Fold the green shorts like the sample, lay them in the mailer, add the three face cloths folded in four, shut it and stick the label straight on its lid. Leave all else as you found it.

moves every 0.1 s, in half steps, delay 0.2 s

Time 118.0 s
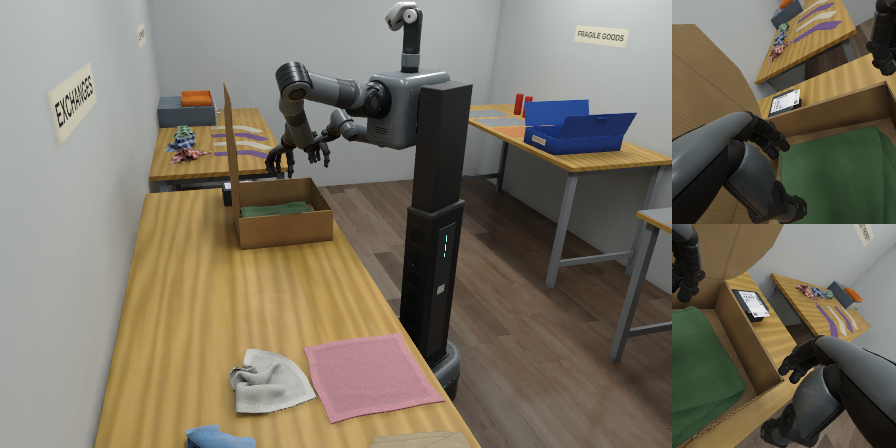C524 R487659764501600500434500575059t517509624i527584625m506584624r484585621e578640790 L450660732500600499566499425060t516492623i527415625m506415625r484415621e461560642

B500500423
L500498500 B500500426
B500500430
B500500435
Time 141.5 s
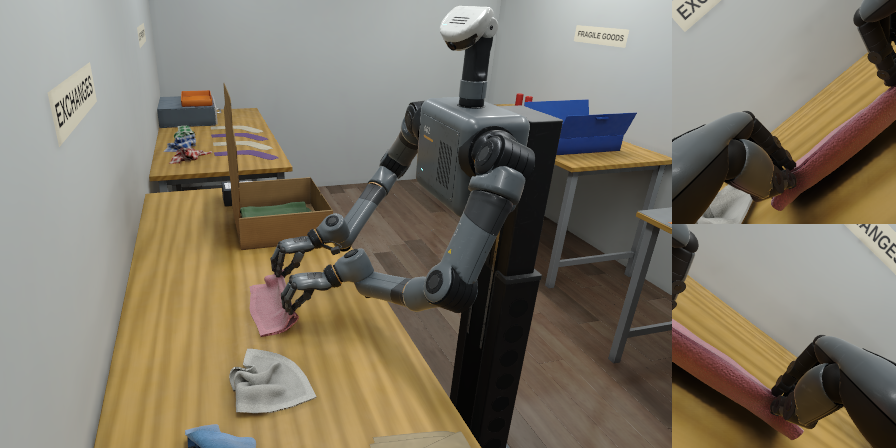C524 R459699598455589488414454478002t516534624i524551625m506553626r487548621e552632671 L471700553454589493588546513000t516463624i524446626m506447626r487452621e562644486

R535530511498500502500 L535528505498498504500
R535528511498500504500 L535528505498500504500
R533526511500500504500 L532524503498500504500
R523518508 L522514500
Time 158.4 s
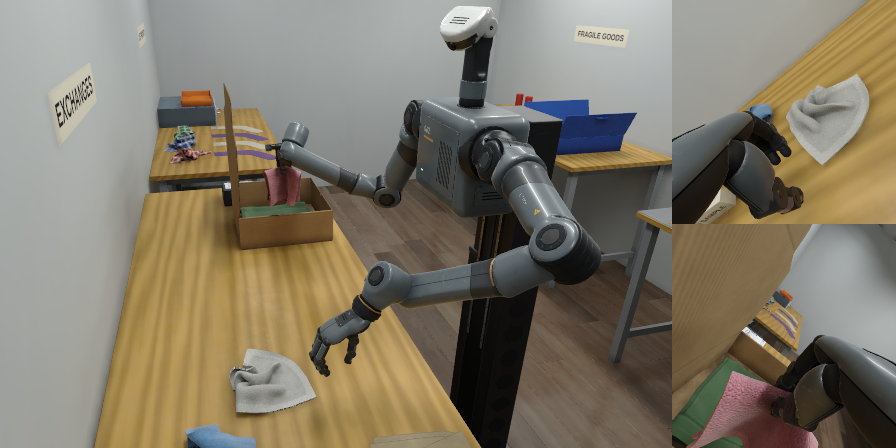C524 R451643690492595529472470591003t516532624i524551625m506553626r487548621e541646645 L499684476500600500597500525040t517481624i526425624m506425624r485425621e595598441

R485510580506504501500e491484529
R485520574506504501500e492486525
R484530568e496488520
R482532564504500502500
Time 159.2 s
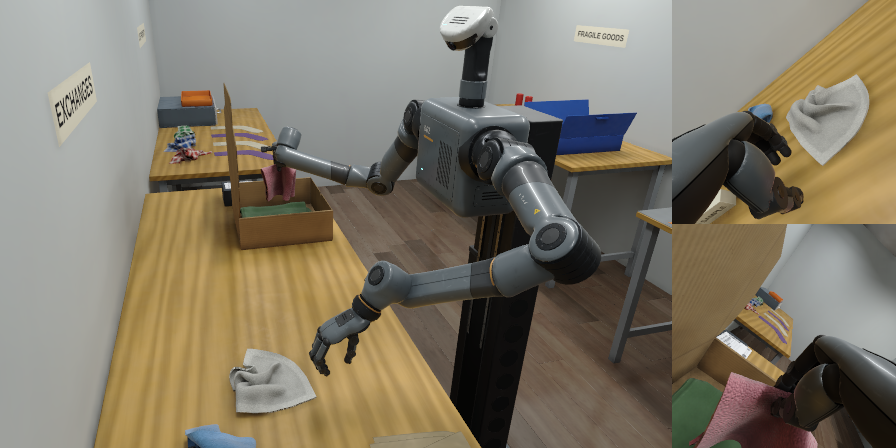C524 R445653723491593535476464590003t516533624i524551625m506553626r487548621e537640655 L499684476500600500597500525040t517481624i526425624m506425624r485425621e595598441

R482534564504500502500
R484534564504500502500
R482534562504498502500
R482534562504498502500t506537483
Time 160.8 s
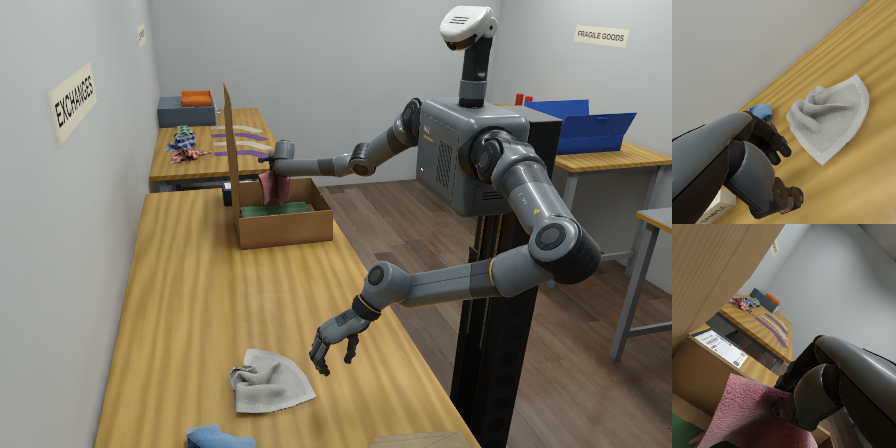C524 R438667751490591539477459588003t515533624i524551625m506553626r487548621e523627661 L499684476500600500597500525040t517481624i526425624m506425624r485425621e595598441

hold
hold
hold
hold
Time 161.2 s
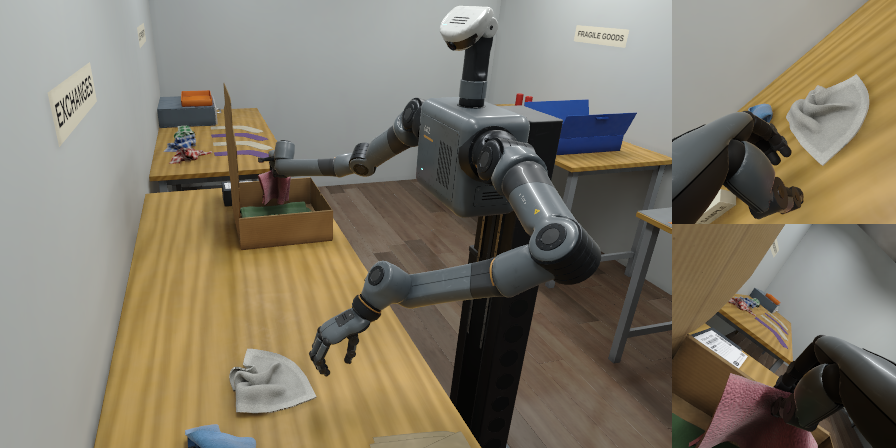C524 R438667751490591539477459588003t515533624i524551625m506553626r487548621e523627661 L499684476500600500597500525040t517481624i526425624m506425624r485425621e595598441

hold
hold
hold
hold
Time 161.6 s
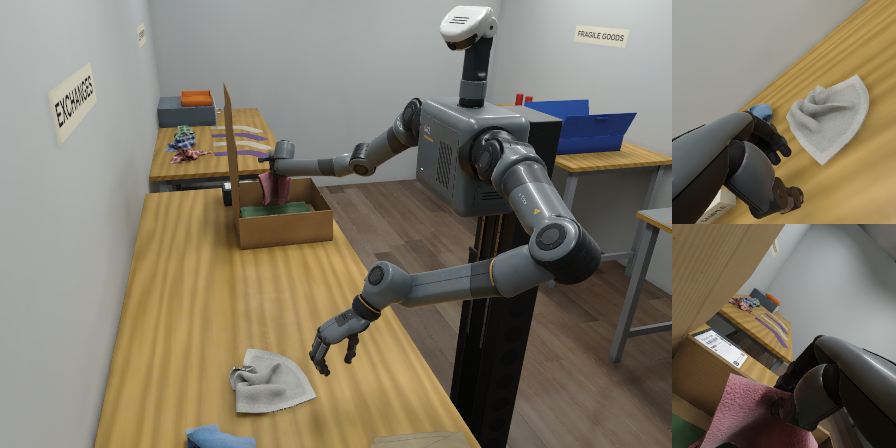C524 R438667751490591539477459588003t515533624i524551625m506553626r487548621e523627661 L499684476500600500597500525040t517481624i526425624m506425624r485425621e595598441

hold
hold
hold
hold
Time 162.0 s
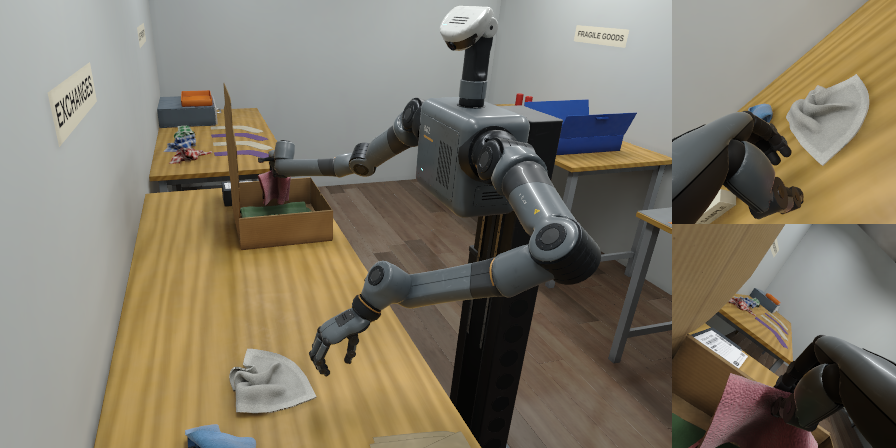C524 R438667751490591539477459588003t515533624i524551625m506553626r487548621e523627661 L499684476500600500597500525040t517481624i526425624m506425624r485425621e595598441

hold
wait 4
R500512498502500500500
R501524494504500502500
R501528492
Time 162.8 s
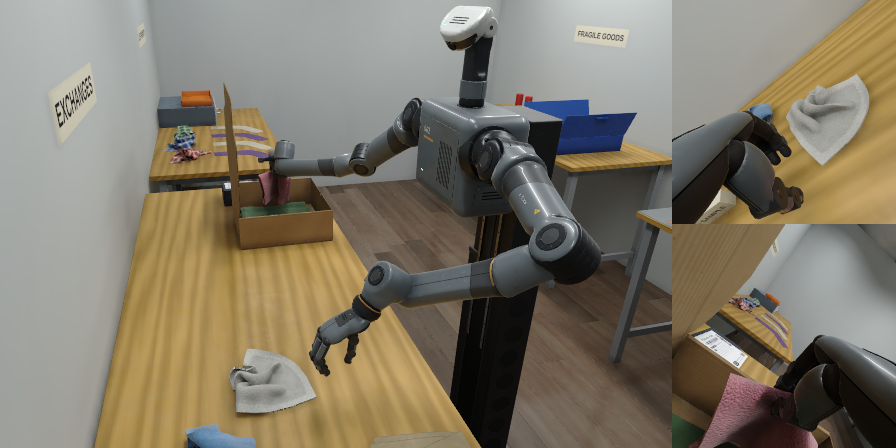C524 R438668751490591540477459588003t515533624i524551625m506553626r487548621e523627661 L499684476500600500597500525040t517481624i526425624m506425624r485425621e595598441

R503528492504500502500
R504522484506500501500
R508516473
R509510469504498502500
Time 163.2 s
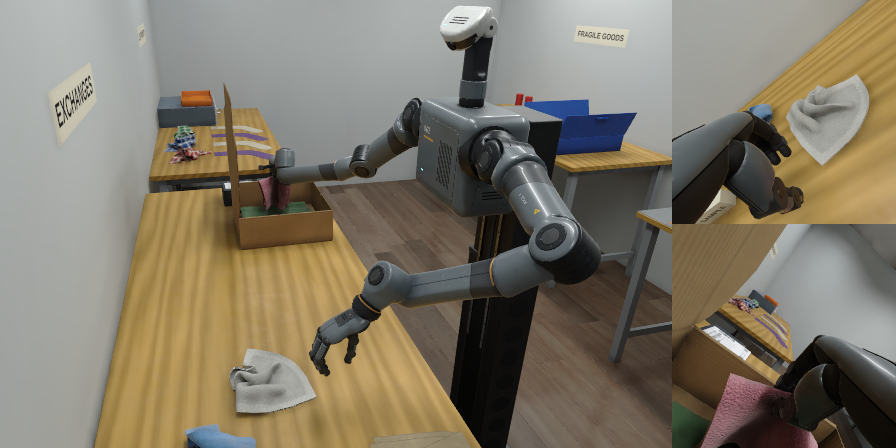C524 R438674749489590543478456587003t515533624i524551625m506553626r487548621e525629660 L499684476500600500597500525040t517481624i526425624m506425624r485425621e595598441

R509510469506500501500
R509510469506500501500
R507512469504500502500
R509512471504500502500
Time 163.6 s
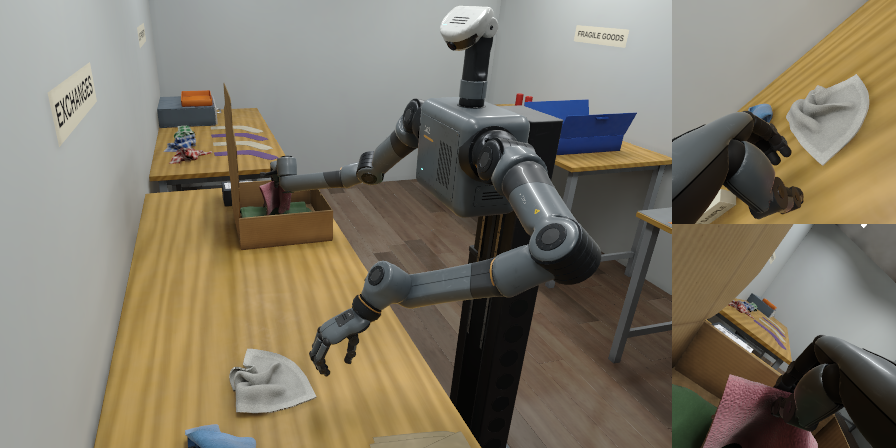C524 R440676742488588546478452585003t515533624i524551625m506554626r487548621e531634658 L499684476500600500597500525040t517481624i526425624m506425624r485425621e595598441

R509512469
R507516471
R506520475
R506522477
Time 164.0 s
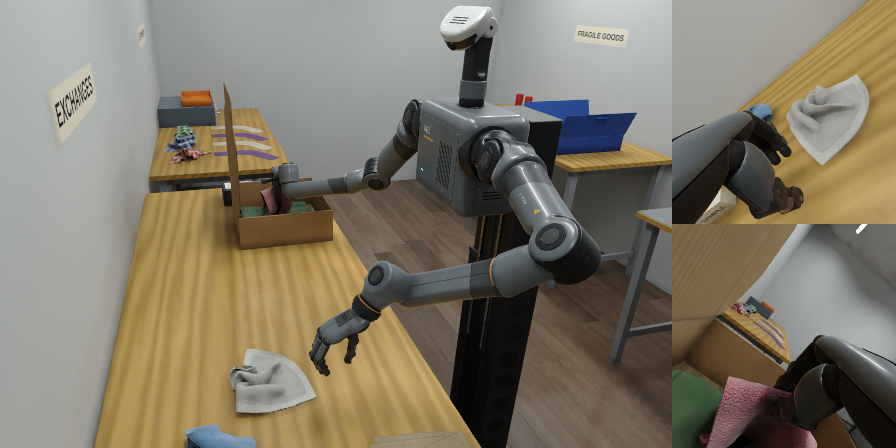C524 R442679736487587548478451584003t515533624i524551625m506554626r487548621e535638656 L499684476500600500597500525040t517481624i526425624m506425624r485425621e595598441

R508522475498500498500
R508522475
R508522475498500500500
R506522475498500500500
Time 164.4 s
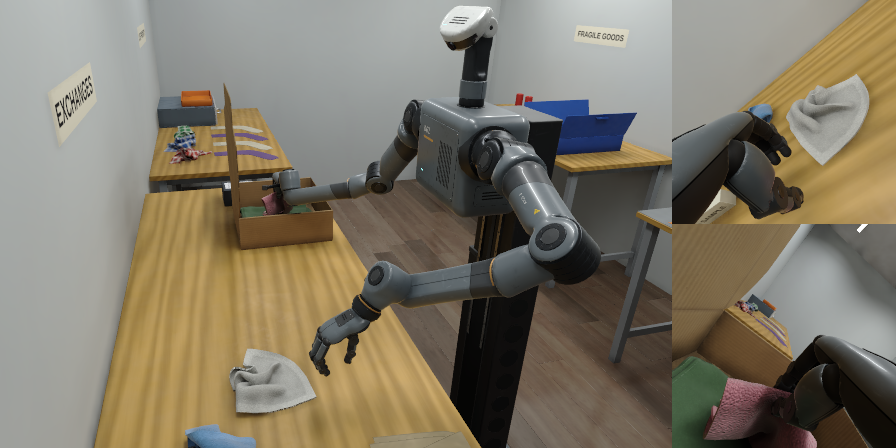C524 R443684730488587547478452585003t515533624i524551625m506554626r487548621e537641654 L499684476500600500597500525040t517481624i526425624m506425624r485425621e595598441

R506520477498500498500
R506522479496500498500
R504520482494500499500
R504518484494500499500
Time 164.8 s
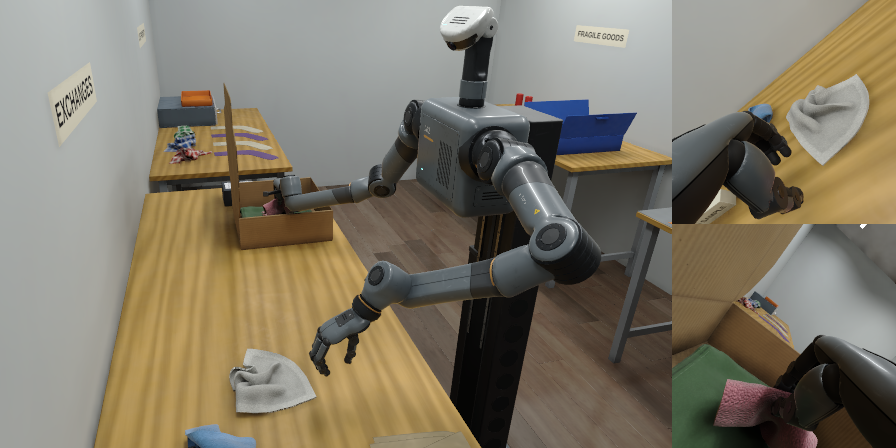C524 R444689725488589545478454586003t515533624i524551625m506554626r487548621e539643651 L499684476500600500597500525040t517481624i526425624m506425624r485425621e595598441

R504518484494500499500
R504520484494500499500
R504518484494500499500
R504518484494500499500
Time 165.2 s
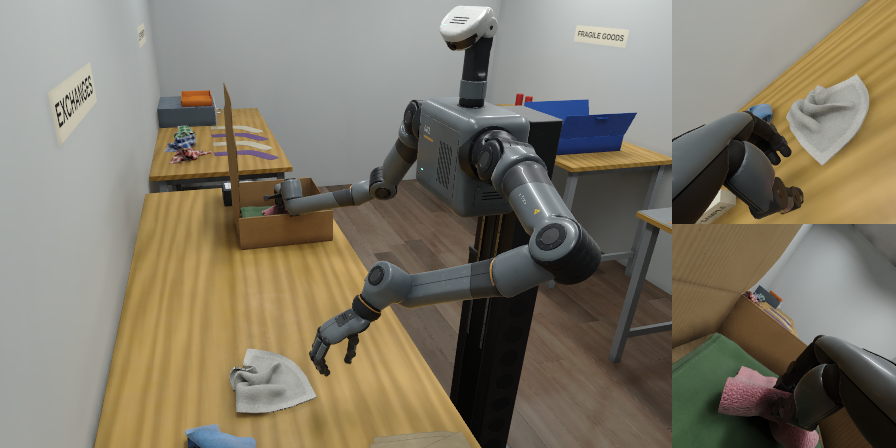C524 R445694721489591540477458588003t515533624i524551625m506553626r487548621e539644650 L499684476500600500597500525040t517481624i526425624m506425624r485425621e595598441

R504520484496500498500
R504520484496500498500
R504518484494500499500
R504518484494500499500
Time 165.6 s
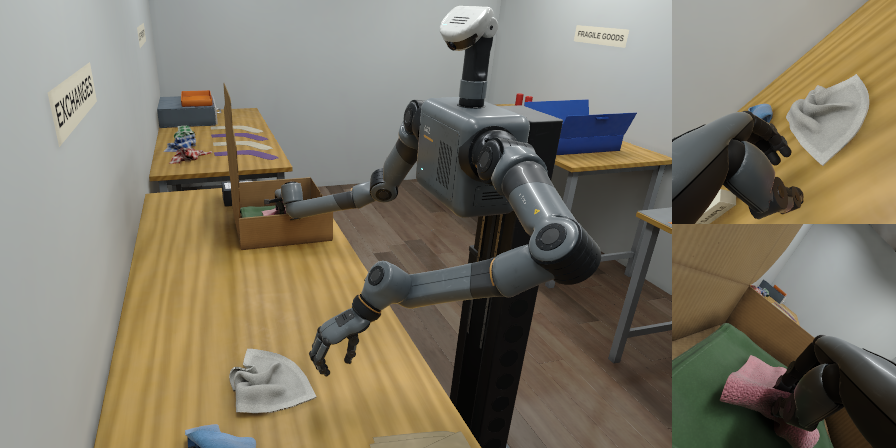C524 R446698718490592537477462590003t515533624i524551625m506553626r487548621e540645648 L499684476500600500597500525040t517481624i526425624m506425624r485425621e595598441

R505518486494498499500
R503512490
hold
hold
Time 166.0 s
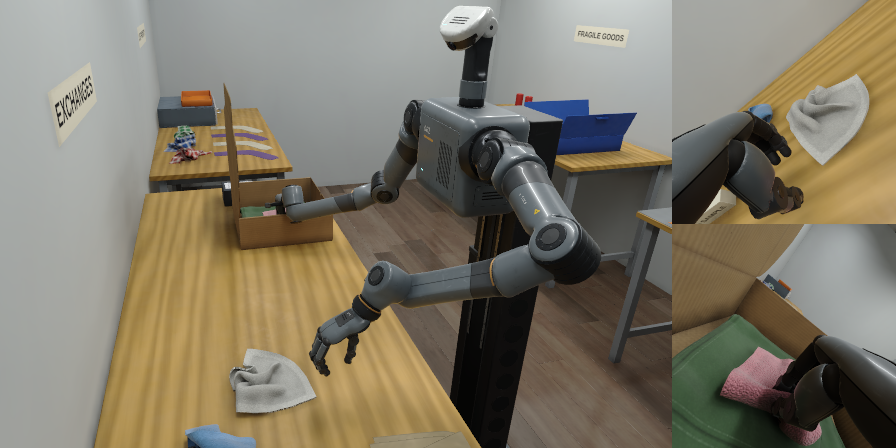C524 R447702715491594533476466591003t515533624i524551625m506553626r487548621e540646646 L499684476500600500597500525040t517481624i526425624m506425624r485425621e595598441

hold
Rt505534485i498480490m500489494r500501500
Rt503518493i500494496m500499497r499508500
Rt502499499i501511501m500511499r498517500
Rt501492500i501515500m500513499r499514500
Rt501491500i502517499m500512499r499508499
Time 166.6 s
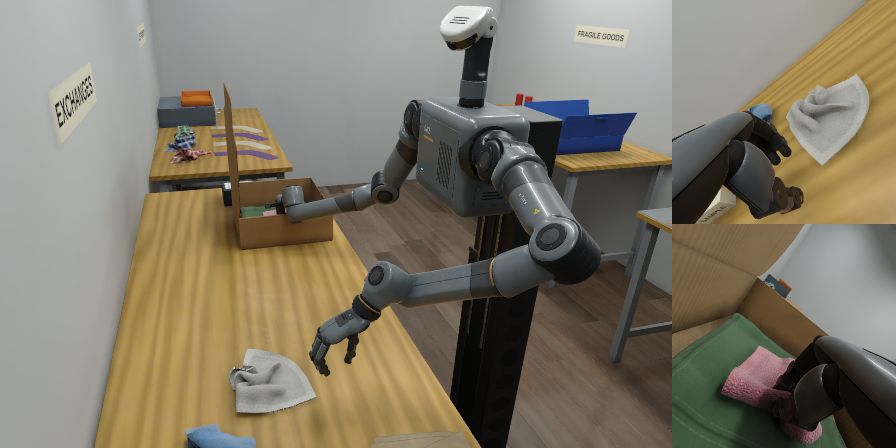C524 R447702715491594533476466591005t516533623i524554625m506556625r487553621e540646646 L499684476500600500597500525040t517481624i526425624m506425624r485425621e595598441

Rt501492500i501510498r499506500
Rt500497500i500503499m500502500
Rt500500501i500498500
Rt500503500i500502500m500501500r500499500
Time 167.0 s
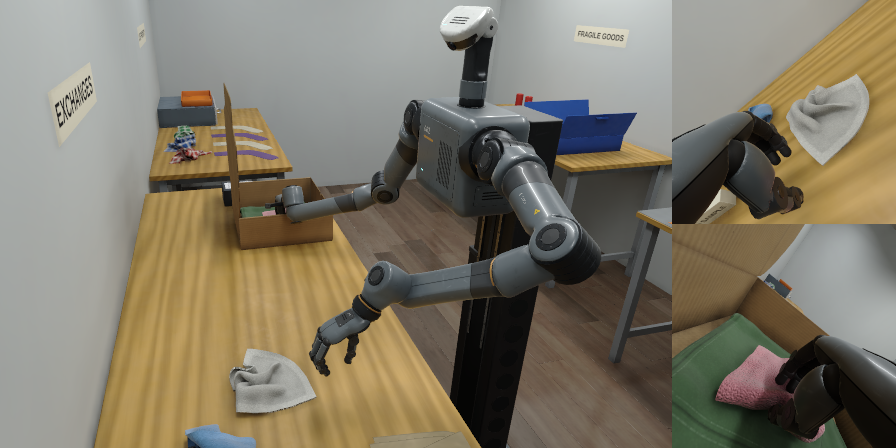C524 R447702714491594533476466591029t517525623i526570624m506569624r486566621e540646646 L499684476500600500597500525040t517481624i526425624m506425624r485425621e595598441

Rt500508499i500500501m500499500r500498500
R500500498t501511498i500497500m500498500r500498500
Rt501510498
Rt500505499m500498500r500498500e501496506
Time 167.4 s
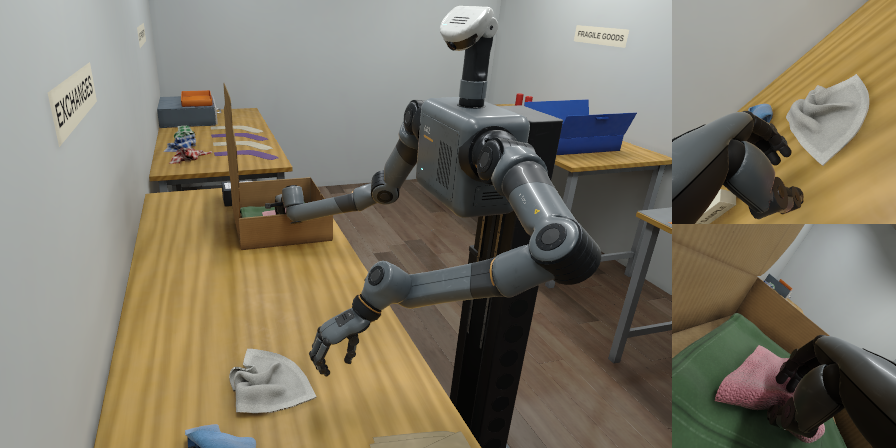C524 R447702714491594533476466591024t517529623i526570625m506569624r486566621e540646646 L499684476500600500597500525040t517481624i526425624m506425624r485425621e595598441

Rt500501500r500498500
R504496496498502498500t500499501r500498500
R505492487494500499500t500498501i500500499r500498500
R504488482492500497500i500501500m500499500
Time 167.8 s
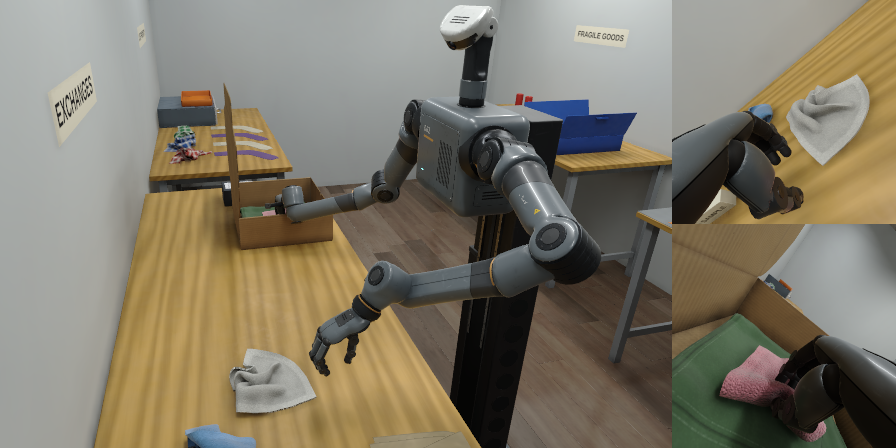C524 R447702714491594533476466591016t517535622i525567624m506567624r486564621e541645647 L499684476500600500597500525040t517481624i526425624m506425624r485425621e595598441

R506488481492500497500t500499500
R506480483490498497500t500499500r500499500
R509468487486498495500
R507458491484496496500t500499500
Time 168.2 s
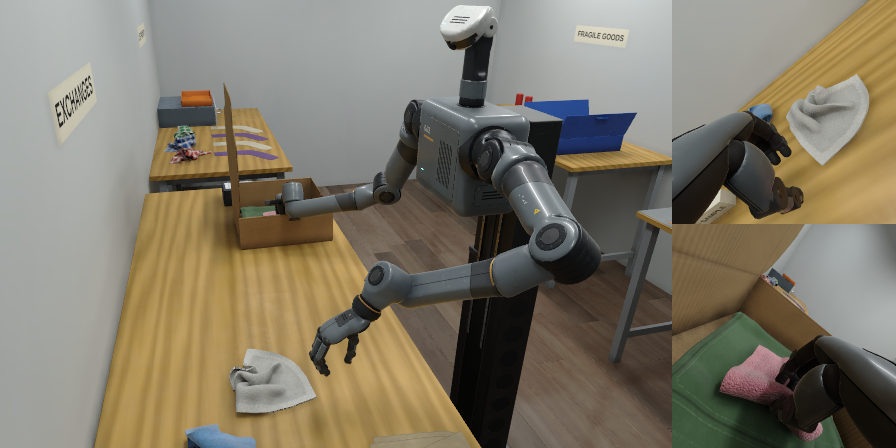C524 R448699710493596527475472593019t517532623i525568624m506567625r486563621e543647646 L499684476500600500597500525040t517481624i526425624m506425624r485425621e595598441

R507456491484496496500
R515450487483492494500t500494500m500502500r499506500
R522440476485486493500
R527434469489482495500
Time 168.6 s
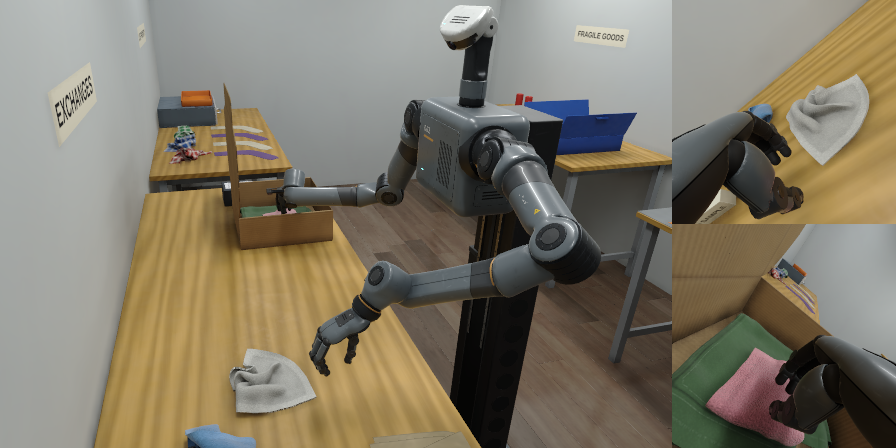C524 R450690707495599515472485595020t517531623i525568624m506566625r486562621e545647646 L499684476500600500597500525040t517481624i526425624m506425624r485425621e595598441

R529432467489480495500r500502500
R529432467489480495500e527502512
R529432469489482495500
R522448476491486495500
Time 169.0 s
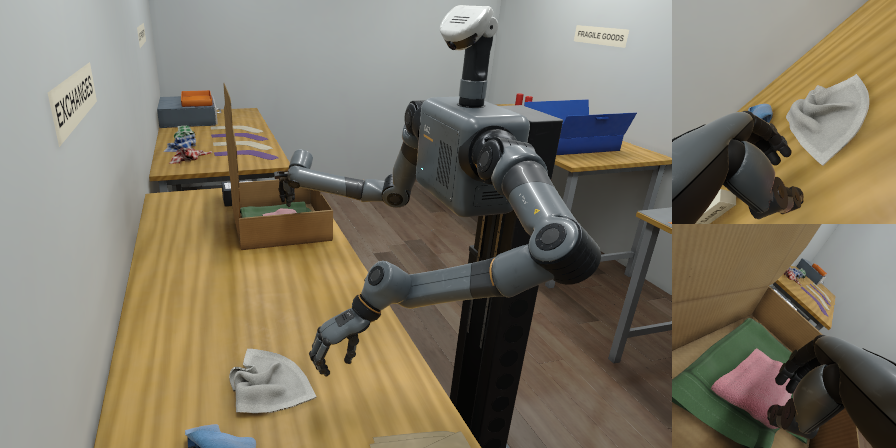C524 R456676700498600505458494591026t517526623i525568624m506568625r486568621e552648647 L499684476500600500597500525040t517481624i526425624m506425624r485425621e595598441

R509476487494492497500
R502496498498498498500
hold
hold
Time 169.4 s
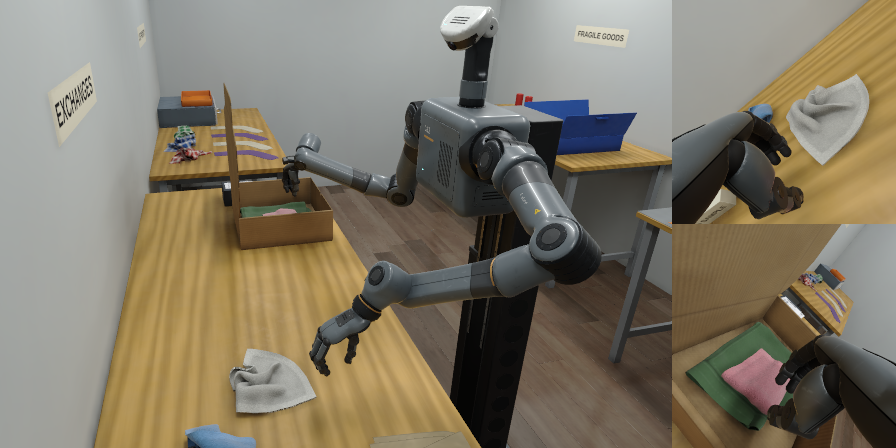C524 R460667695500600500450500587026t517526623i525568624m506568625r486568621e554648648 L499684476500600500597500525040t517481624i526425624m506425624r485425621e595598441

R503498466500490500500t500496500i500504500m500504500r500504500 L498500500t500499500i500499500r500502500
R505496429500478500500 L494500503500498500500t500493499i500502500m500501500
R506494417500474500500 L492500503t500497500i500501500m500502500
R506494417500474500500 L494500503t500496500i500501500m500501500
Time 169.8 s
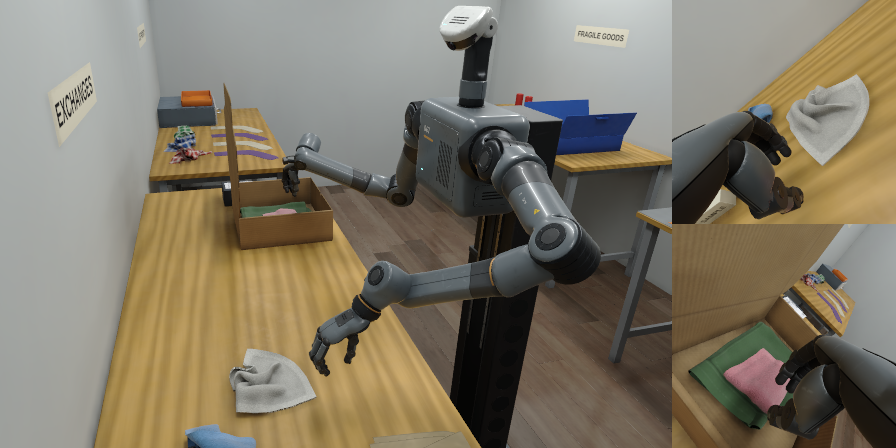C524 R460667690500600500445500584030t517524623i526570624m506570625r485570621e556649646 L499684476500600500597500525039t517481623i526425624m506425624r485426621e595599441

R506496417500474500500 L492500503t500490498i500505499m500503499
R505498419498474500500e525504490 L492498503500498500500t500499500i500500501m500500501
R505498419498474500500e521502492 L492498503t500495499i500503500m500502500
R507496419500474500500e519504490 L492500503t500507501i500499500m500500501
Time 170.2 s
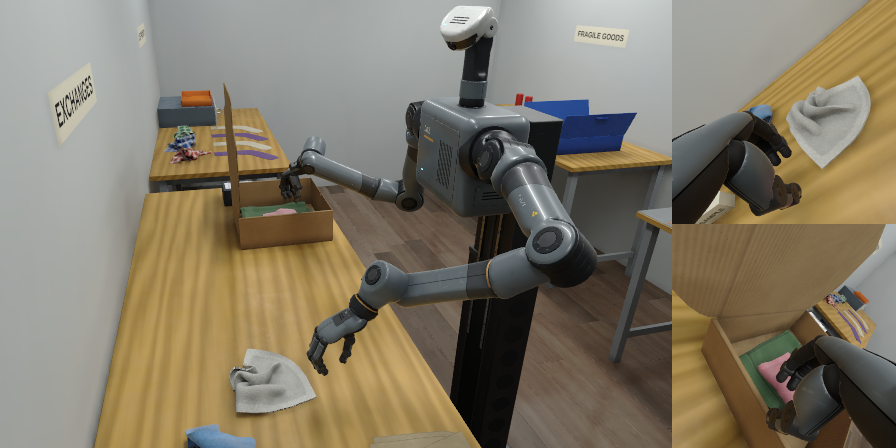C524 R461666672500600501430500571034t517522623i526572624m506572625r485572621e562651642 L497684477500600500597500526027t517472622i526429624m506428624r485427621e593600441

R506496417500474500500e517504488 L492500503500498500500
R504496417498474500500e513502491 L494500503
R505496419498476500500 L492500503i500500501
R507496419498474500500 L492498505
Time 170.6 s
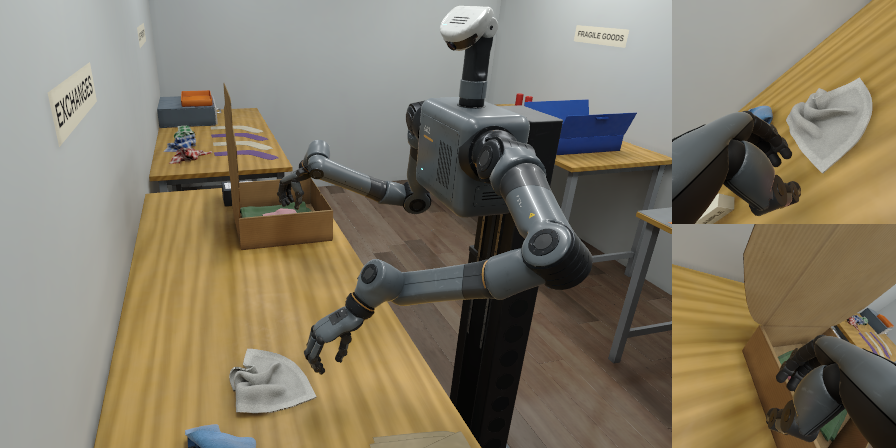C524 R462665654500600501417499556034t517522623i526572624m506572625r485572621e566652640 L496684477500600500596500528033t517477623i526428624m506428625r485427621e592601441

R507496419500474500500 L492498505500498500500
R505498419500474500500 L492498503
R501500422500472500500 L492500503
R497504424498470500500 L494500503500498500500
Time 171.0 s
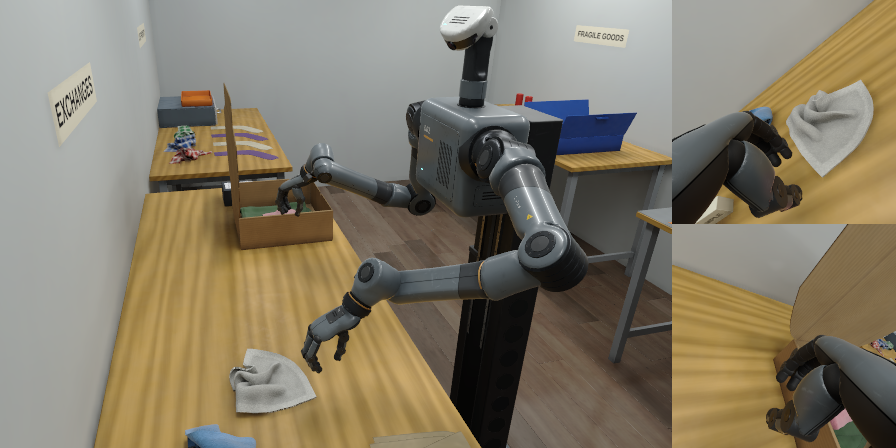C524 R463665636500600501408500539034t517522623i526572624m506572625r485572621e568652638 L494684478500600500596500528034t517479623i526428625m506428625r485427621e591603442

R493506426498470500500 L494500505
R493506426500470500500 L492498505
R495508426500470500500 L492498503500498500500
R495508426498470500500 L492500503
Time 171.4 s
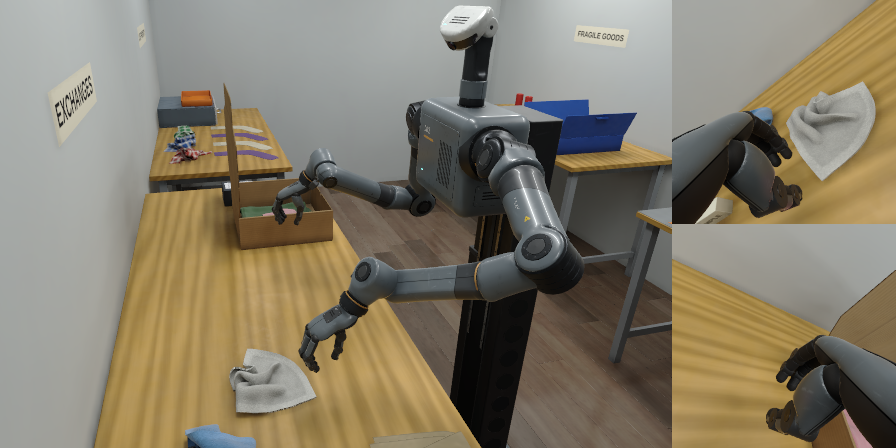C524 R462666619500600500401500517034t517522623i526572624m506572625r485572621e565652637 L492684479500600500596500529034t517479623i526428625m506428625r485427621e589604442

R495506426498470500500 L492500503
R495506428500470500500e474500502 L492498503500498500500
R493506426500470500500 L492498503
R493508426500470500500 L492498505
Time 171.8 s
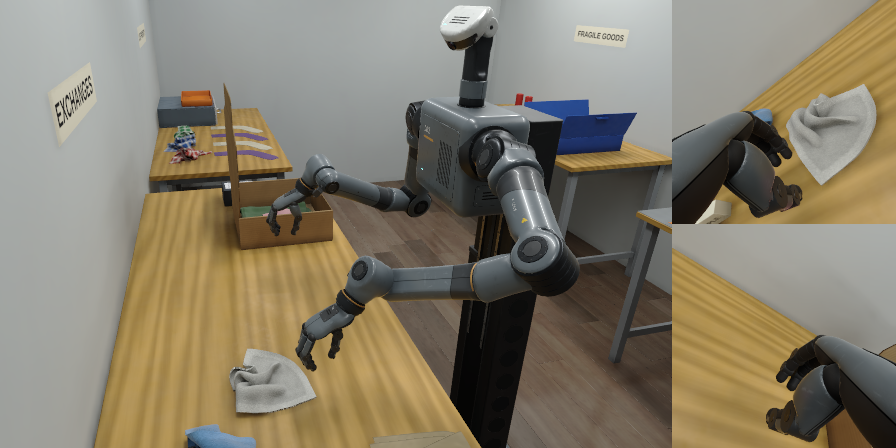C524 R461668602500600500400500494034t517522623i526572624m506572625r485572621e561653637 L491684480500600500595500530034t517479623i526428625m506428625r485427621e588605442

R495508426498470500500 L494500503500498500500
R495506426498470500500 L494500503
R495506426500470500500 L492498505
R495506426500470500500 L492498505
